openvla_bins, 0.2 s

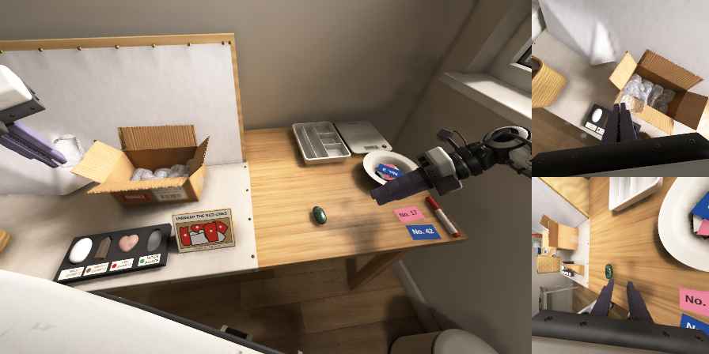R 307 55 538, -71 46 53, 70 48 52, 30. L -415 -36 386, -17 39 90, 73 -57 38, 3. Base. Head 15 48. Camera 529, 0 -67 -74

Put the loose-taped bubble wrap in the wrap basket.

128 128 128 128 128 128 59 80 135 123 125 118 119 0 128 128 128 128 128
